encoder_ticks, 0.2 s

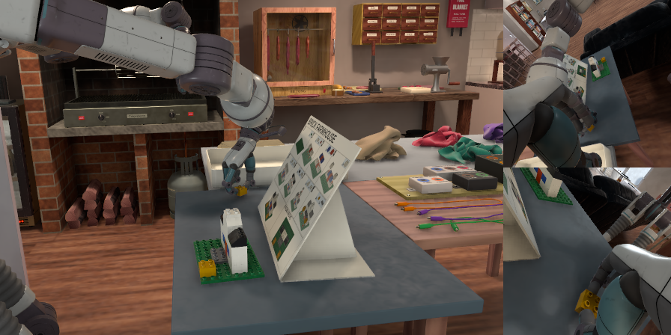R joints 93 -1 -108 50 108 -99 -151, 675 76 795, 0 0 -100, -92 -38 0, 13, tips 25 34 133, 26 80 136, 9 54 85. L joints 80 68 -55 109 112 -78 -52, 581 297 1107, 0 0 -100, -1 100 0, 46, tips 22 -25 153, 33 -91 155, 9 -91 154. Torso joints 515. Base. Camera 166 -1130 1224, 40 88 -26, 91 -42 -2
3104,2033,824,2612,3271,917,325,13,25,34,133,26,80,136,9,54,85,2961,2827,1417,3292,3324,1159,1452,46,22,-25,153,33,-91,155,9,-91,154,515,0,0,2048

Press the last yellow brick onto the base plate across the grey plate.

3122,2094,853,2700,3301,930,429,0,26,45,128,28,66,130,9,54,81,2962,2825,1416,3293,3323,1159,1454,46,22,-25,153,33,-91,155,9,-91,154,515,0,0,2048
